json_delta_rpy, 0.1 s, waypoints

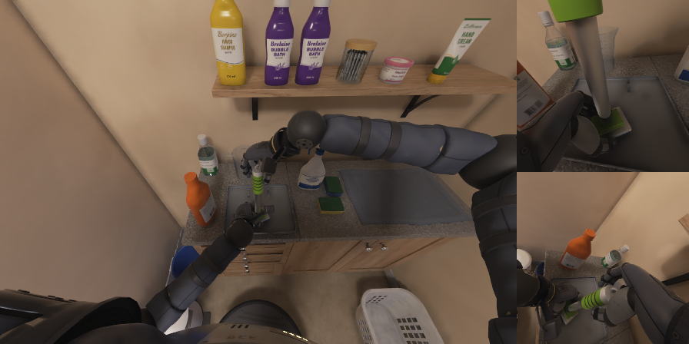R 458 62 1140, 1 0 -100, 45 89 1, 38, tips 15 20 124, 23 73 125, 6 74 125, -10 40 62, -21 39 56. L 457 68 897, 27 -37 -89, -81 -59 0, 49, tips 15 -14 124, 21 -78 125, 4 -78 126, -12 -77 122, -28 -89 109. Base. Head 8 47. Camera 128 11 1523, 67 10 -74, 14 -99 0

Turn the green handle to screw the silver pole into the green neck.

{"right": {"position": {"x": 1.5, "y": -0.8, "z": 0.3}, "rotation": {"roll": 0.3, "pitch": 0.0, "yaw": 12.2}, "thumb": {"thumb_x": 0.0, "thumb_y": 0.2, "thumb_z": 0.0}, "index": {"index_x": 0.9, "index_y": 0.1, "index_z": 0.0}, "middle": {"middle_x": 0.0, "middle_y": -0.1, "middle_z": 0.0}, "ring": {"ring_x": -0.1, "ring_y": 0.3, "ring_z": 0.1}, "little": {"little_x": 0.0, "little_y": -0.1, "little_z": 1.4}}, "left": {"position": {"x": 0.2, "y": 1.1, "z": -0.1}, "rotation": {"roll": -0.2, "pitch": -0.1, "yaw": 0.0}, "grip": 0.36, "thumb": {"thumb_x": 1.6, "thumb_y": -35.9, "thumb_z": -10.0}, "index": {"index_x": -1.2, "index_y": 21.4, "index_z": -4.9}, "middle": {"middle_x": 0.5, "middle_y": 13.1, "middle_z": -3.3}, "ring": {"ring_x": -0.2, "ring_y": 3.9, "ring_z": -0.4}, "little": {"little_x": 0.0, "little_y": 0.1, "little_z": 0.1}}}
